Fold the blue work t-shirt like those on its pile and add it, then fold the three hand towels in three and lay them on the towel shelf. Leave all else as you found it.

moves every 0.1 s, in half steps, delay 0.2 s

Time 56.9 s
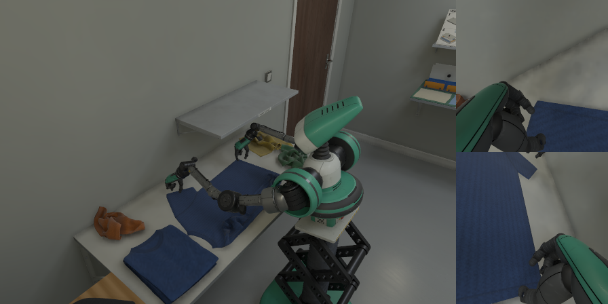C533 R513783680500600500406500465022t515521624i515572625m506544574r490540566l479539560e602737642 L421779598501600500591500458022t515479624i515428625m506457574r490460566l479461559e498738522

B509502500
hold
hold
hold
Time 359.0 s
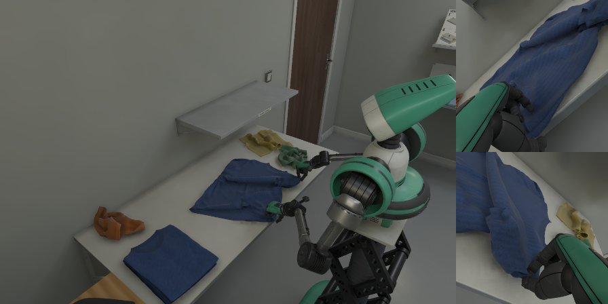C533 R597782621494600506430491571000t515536625i517551626m506545563r490543556l478542551e700719585 L550790552484597518565524428028t515483624i515423625m506457574r490460566l479461560e572735441

Lt500495500i500505500
Lt500495500i500505500
Lt500496500i500505500
Lt500496500i500505500
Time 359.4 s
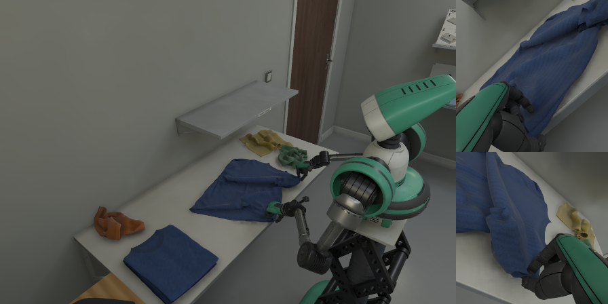C533 R597782621494600506430491571000t515536625i517551626m506545563r490543556l478542551e700719585 L550790552484597518565524428023t515479624i515427625m506457574r490460566l479461560e571735441

Lt500496500i500505500
Lt500496500i500506500
Lt500496500i500506500
Lt500496500i500506500
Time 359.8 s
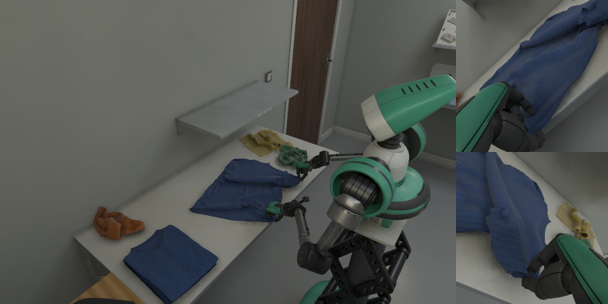C533 R597782621494600506430491571000t515536625i517551626m506545563r490543556l478542551e700719585 L550790552484597518565524428016t515475624i515432626m507457574r490460566l479461560e571735441

Lt500496500i501506500
Lt500496500i501506500
Lt500496500i501506500
Lt499495500i500506500
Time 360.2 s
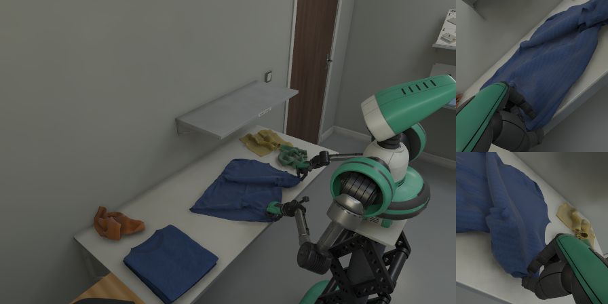C533 R597782621494600506430491571000t515536625i517551626m506545563r490543556l478542551e700719585 L550790552484597518565524428007t515470624i516439626m507457574r490460566l479461560e571735441

Lt499495500i500506500
Lt500495500i501507499
Lt500494500i501508498
Lt500494500i501507498
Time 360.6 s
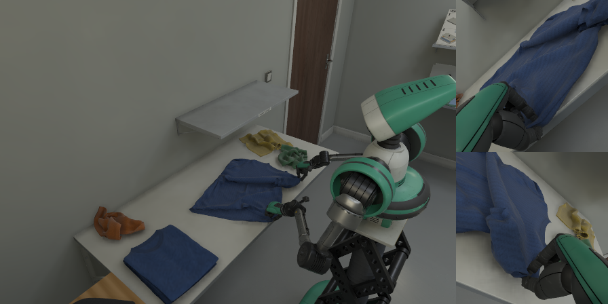C533 R597782621494600506430491571000t515536625i517551626m506545563r490543556l478542551e700719585 L550790552484597518565524428000t515466625i516445626m507457574r490460566l479461560e571735441

Lt500492499
Lt501492498i501506498
Lt502483494i503516494m500500498r500500498l500500498
Lt503476490i505524489m500500497r500500497l501500497
Lt503473489i505527488m500500497
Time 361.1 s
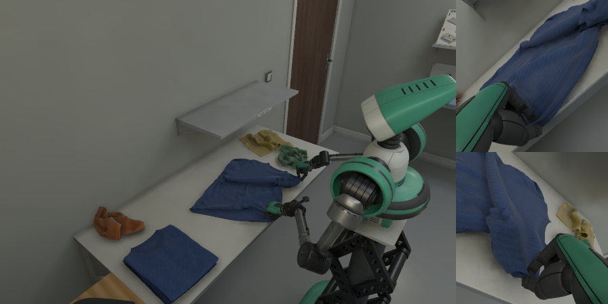C533 R597782621494600506430491571000t515536625i517551626m506545563r490543556l478542551e700719585 L550790552484597518565524428000t515463625i517447626m506457574r490460566l478461559e571735441

Lt503474489m500500497r500500497l501499497
Lm500500497r500500497
Lm500500497l500500498
L498500502m500500497r500500497l500500498
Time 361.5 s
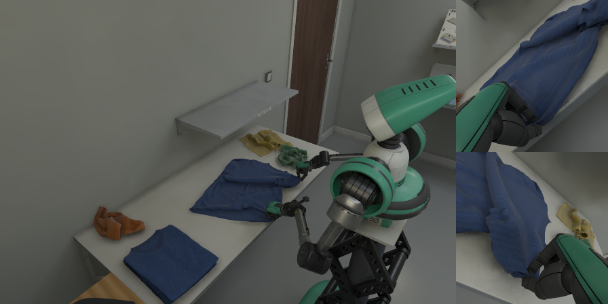C533 R597782621494600506430491571000t515536625i517551626m506545563r490543556l478542551e700719585 L550790552484597518565524428000t515464625i517448626m507456570r490460562l479460556e571735441

Lm500500497l500500498
Lm500500497r500499497l500499498
Lm500500497l500499498
Ll500499498
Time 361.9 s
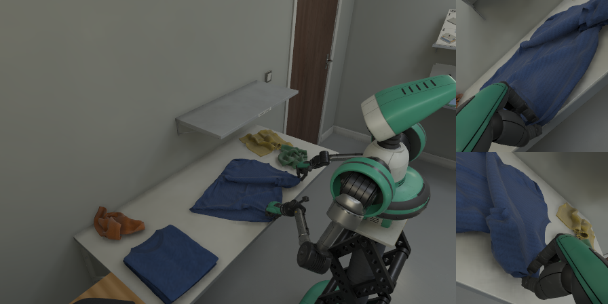C533 R597782621494600506430491571000t515536625i517551626m506545563r490543556l478542551e700719585 L550790552484597518565524428000t515464625i517448626m507456566r490460559l479460553e571735441

Lm500499498r500499499
Ll500499499
Lm500499499r499499499
Lr499499499
hold
Lr500499499
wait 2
R498490500500498500500 L492484495
R496480502502496502500 L483468487
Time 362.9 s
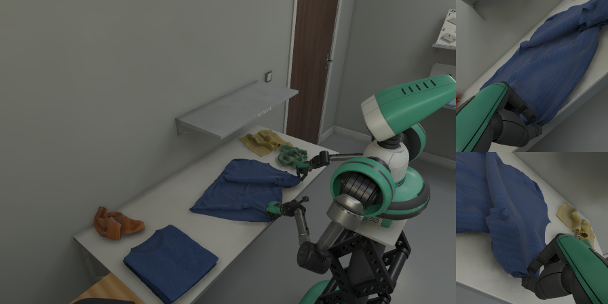C533 R597782621494600506430491571000t515536625i517551626m506545563r490543556l478542551e700719585 L550790552484597518565524428000t515464625i517448626m507455563r490457556l478458551e571735441

R492472505502492504500 L472456482
R492468503502492504500 L468450477
R490464505504490504500 L459444473
R491462507504490504500 L455444470
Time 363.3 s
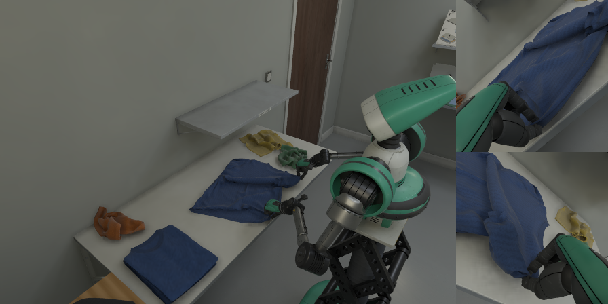C533 R596778622492599507428489568000t515536625i517551626m506545563r490543556l478542551e701718586 L547784550484597518565524428000t515464625i517448626m507455563r490457556l478458551e569733438

R489460507502490504500 L447444469e461462467
R489458509505492506500 L443446465e459456464
R489458509505492506500 L437448463500502502500e460452461
R489460509503492506500 L434448462502502502500
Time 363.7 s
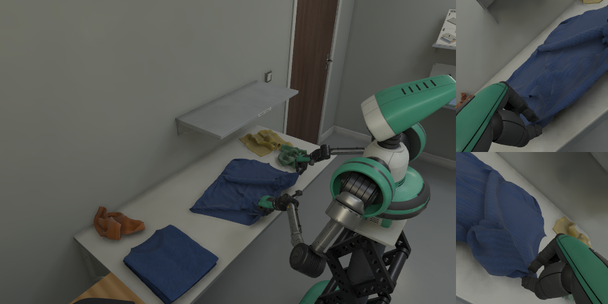C533 R594771623489599509424486563000t515536625i517551626m506545563r490543556l478542551e702714589 L538773544484597518565524428000t515464625i517449626m507455563r490457556l478458551e562727432

R489460511503492506500 L432450462
R489462511505492506500 L430454462500502500500
R489464509505492506500 L428460462500502500500
R489466509503494506500 L431464464
